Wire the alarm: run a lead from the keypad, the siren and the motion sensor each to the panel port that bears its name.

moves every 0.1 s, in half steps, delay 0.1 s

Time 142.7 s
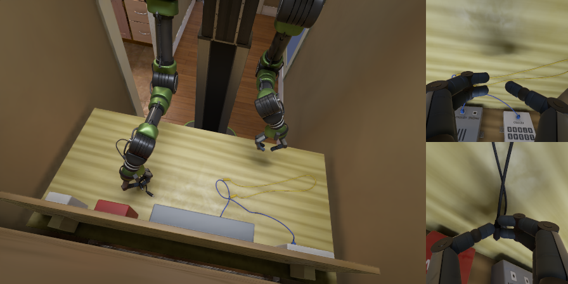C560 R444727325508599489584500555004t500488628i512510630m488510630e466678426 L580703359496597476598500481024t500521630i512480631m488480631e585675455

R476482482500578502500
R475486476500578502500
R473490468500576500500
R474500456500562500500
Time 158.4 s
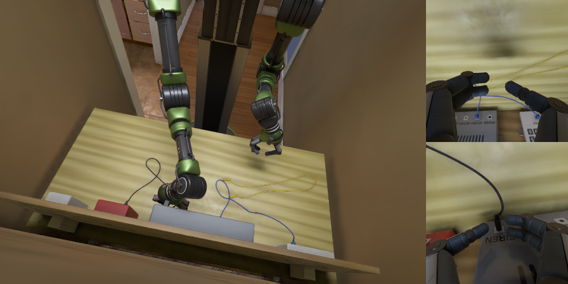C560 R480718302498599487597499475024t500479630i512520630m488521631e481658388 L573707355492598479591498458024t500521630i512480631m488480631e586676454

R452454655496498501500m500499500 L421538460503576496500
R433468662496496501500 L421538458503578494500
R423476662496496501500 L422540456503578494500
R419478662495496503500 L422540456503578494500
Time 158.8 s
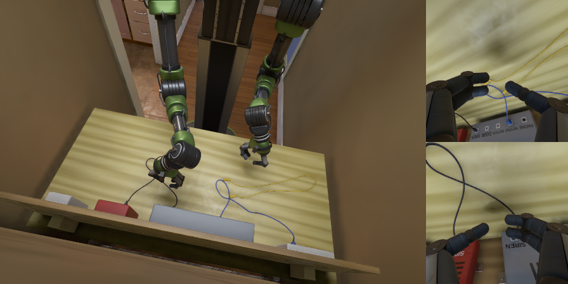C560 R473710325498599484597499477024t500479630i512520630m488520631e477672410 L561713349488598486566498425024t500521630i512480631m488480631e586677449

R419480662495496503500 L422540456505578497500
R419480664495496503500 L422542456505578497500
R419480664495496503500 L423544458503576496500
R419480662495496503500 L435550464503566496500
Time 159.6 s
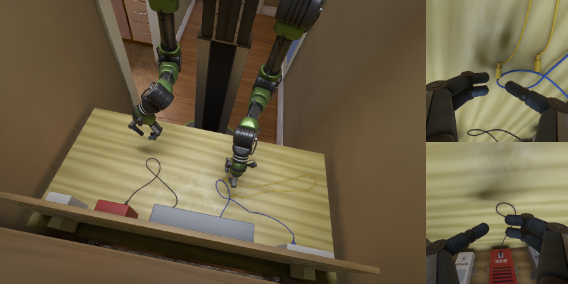C560 R448704374496597478598499481024t500479630i512520630m488520631e469679462 L540728337487599500502500400024t500521630i512480631m488480631e581680435

R467490570498498502500
R482494540 L502504500
hold
hold
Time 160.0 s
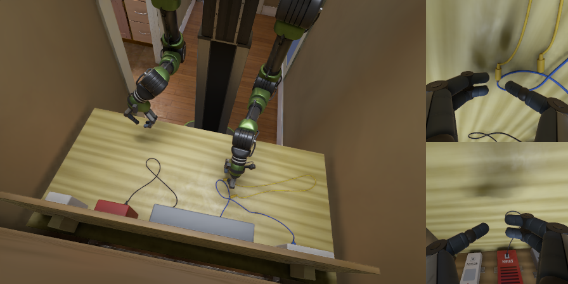C560 R442703385496597476598499482024t500479630i512520630m488520631e473676475 L540730337487599500500500400024t500521630i512480631m488480631e581680434

hold
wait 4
L499498504
hold
hold
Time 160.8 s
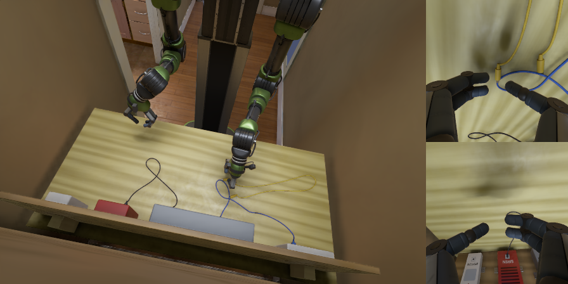C560 R442703385496597477598500482024t500479630i512520630m488520631e473675476 L540730337487599500501500400024t500521630i512480631m488480631e581680434

hold
L502506500
L502516498500498500500
L504532499500494500500
L502542498
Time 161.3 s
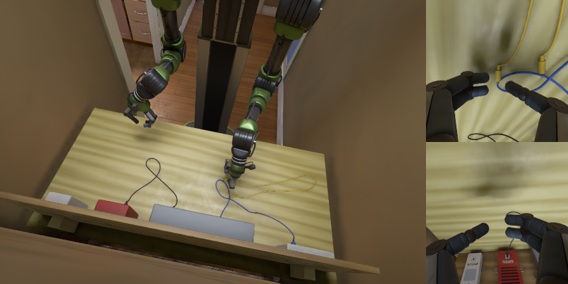C560 R442703385496597477598500482024t500479630i512520630m488520631e473675476 L540731337487599500501500400024t500521630i512480631m488480631e581680434

L502544498500494500500
L502540500
L502528500
L502520502
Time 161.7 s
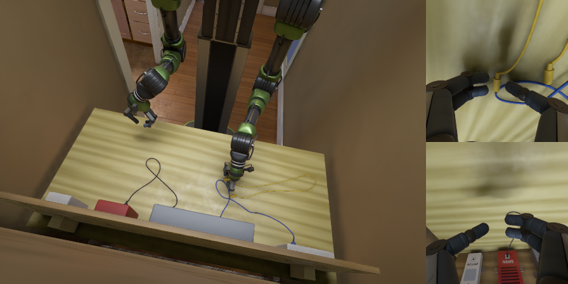C560 R442703385496597477598500482024t500479630i512520630m488520631e473675476 L540738337487599500504500400024t500521630i512480631m488480631e581680434

hold
hold
L500504502
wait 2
Lt500496500i500504500m500504500
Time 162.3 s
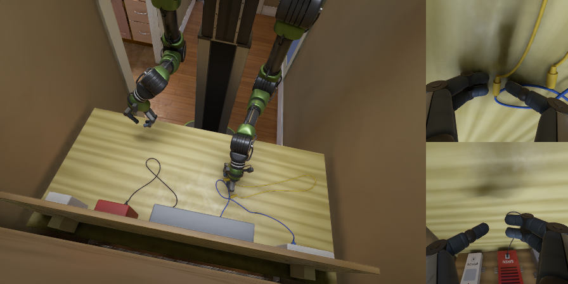C560 R442703385496597476598500482024t500479630i512520630m488520631e473675476 L540739337487599499504500400024t500521629i512480630m488480631e580680434

Li500505500m500505500
Lt500496500m500505500
Lt500496501i500504501m500505500
Lt500496501i500504501m500505500
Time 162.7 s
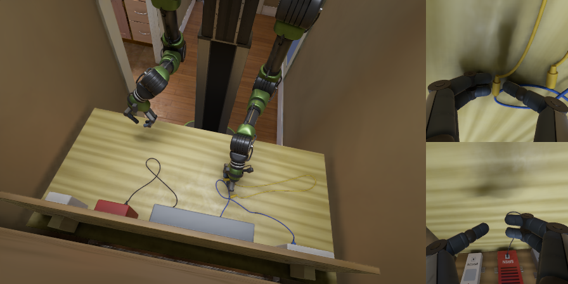C560 R442703385496597477598500482024t500479630i512520630m488520631e473675476 L540740336487599499504500400015t500517629i512484630m488485631e580680434

Lt500496501i500504501m500505500
Lt500496500i500505500m500505500
Lt500498500i500505500m500501500
Lt500501500i500505500
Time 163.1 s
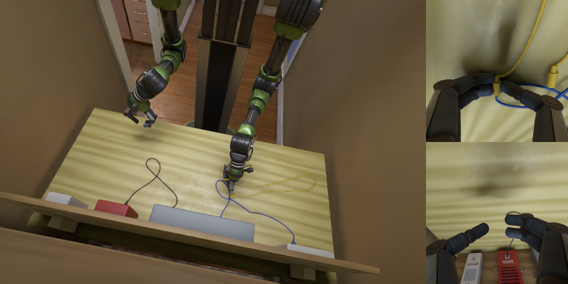C560 R442703385496597476598500482024t500479630i512520630m488520631e473675476 L540739336487599499504500400008t500513629i512488631m488489631e580680434

Lt500497498i500502499m500503498
Lt500493496i500503497m500506496
Lt500490494i500505496m500508495
Lm500508496
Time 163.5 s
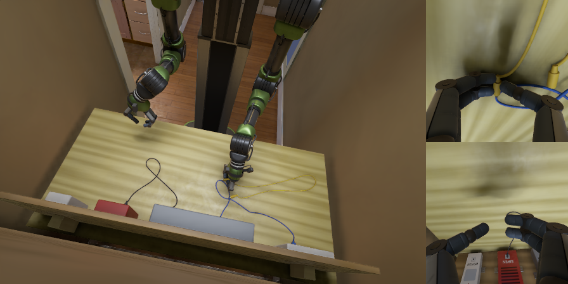C560 R442703385496597476598500482024t500479630i512520630m488520631e473675476 L540740337487599499504500400006t500513629i512491630m488489630e580680434

hold
hold
L502494502
L502484502
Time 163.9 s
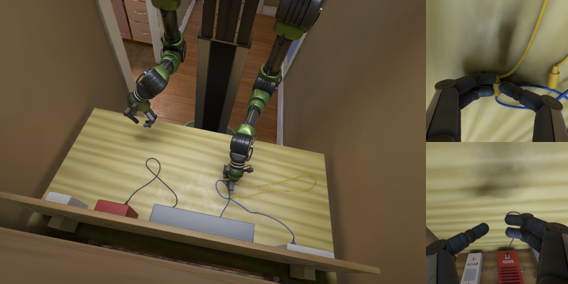C560 R442703385496597476598500482024t500479630i512520630m488520631e473675476 L540740337487599500504500400004t500511628i512490630m488490630e580680434

L500462500500498500500
L495442495502492500500
L481424481506474501500
L467416465512456502500
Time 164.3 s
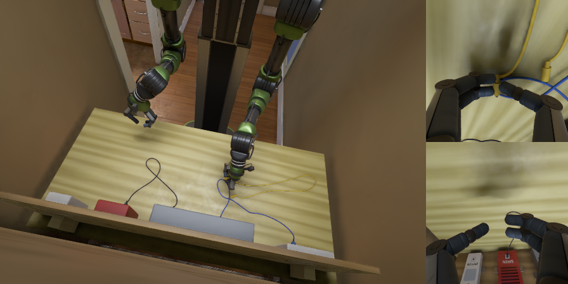C560 R442703385496597477598500482024t500479630i512520630m488520631e473675476 L540734336487599500506501400004t500511628i512490630m488490630e580680433

L455420451516440502500
L448430444518430501500
R500500502 L446446441516424500500
L446458441512422500500
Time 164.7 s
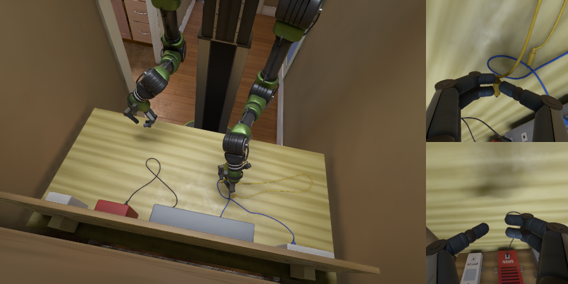C560 R442703385496597477598500482024t500479630i512520630m488520631e473675476 L533722329485599504537509408004t500511628i512490630m488490630e575680421

L446472443507422497500
L446484445499422494500
L447498448493422491500
L448510446489422490500
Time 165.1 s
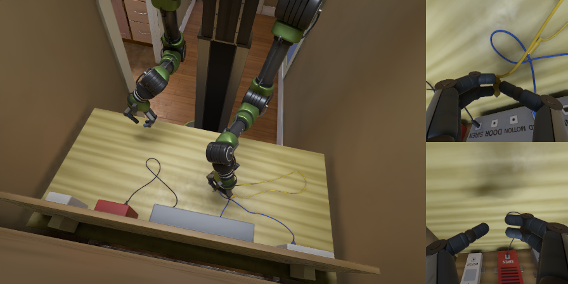C560 R442703385496597477598500482024t500479630i512520630m488520631e473675477 L524718320486599501572511432004t500511628i512490630m488490630e565677405

L446520439486424488500
L447526433486428488500
L456530431487444490500
L467530434491462493500
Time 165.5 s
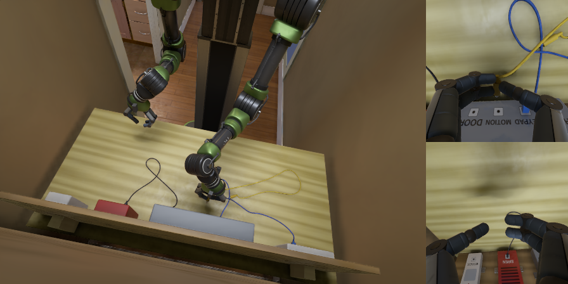C560 R442703385496597477598500482024t500479630i512520630m488520631e473675477 L516722309494599490594502466004t500511628i512490630m488490630e554671393

L481524449
L489516464
L497508479
hold
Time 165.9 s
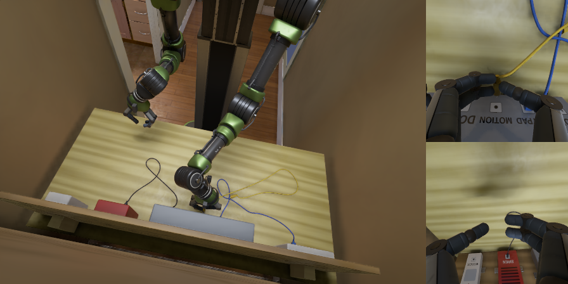C560 R442703385496597477598500482024t500479630i512520630m488520631e473675477 L513726301498599487597499477004t500511628i512490630m488490630e547664383

hold
hold
hold
L501500496500500502500
L500500490500498502500
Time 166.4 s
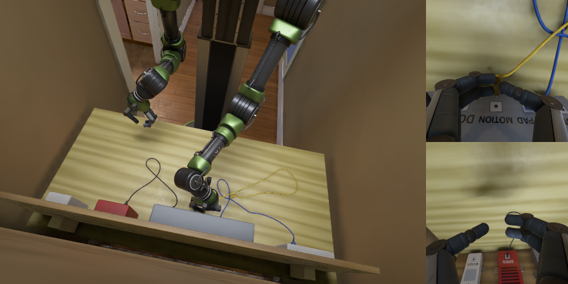C560 R442703385496597477598500482024t500479630i512520630m488520631e473675477 L513726300498599487597499477004t500511628i512490630m488490630e546663382

L497498477500496502500
L495498467
L496498463
L495498467500498500500
